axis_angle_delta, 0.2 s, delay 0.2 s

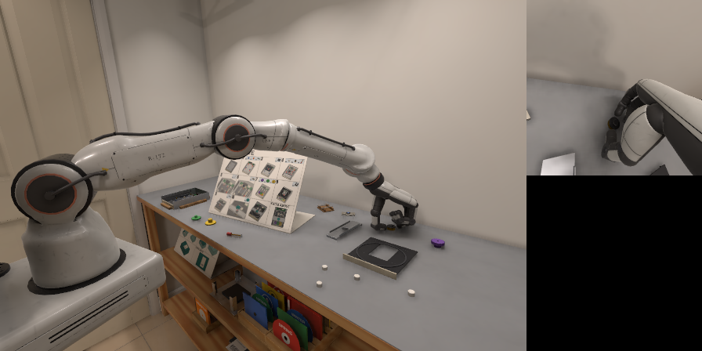R 792 -498 -2, 1 -1 -100, 63 -78 1, 20, tips 24 38 155, 24 96 156, 9 62 105, -15 57 94, -30 56 85. Base. Camera -138 -609 419, 81 54 -23, 54 -84 -7

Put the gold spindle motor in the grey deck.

position: 0.0 0.0 0.0; gripper: 1.1; thumb: 0.0 0.5 0.0; index: 0.1 -0.8 0.1; middle: 0.0 0.0 -0.1; ring: 0.0 0.0 0.0; little: 0.1 0.0 0.0
base: 0.0 0.0 0.0
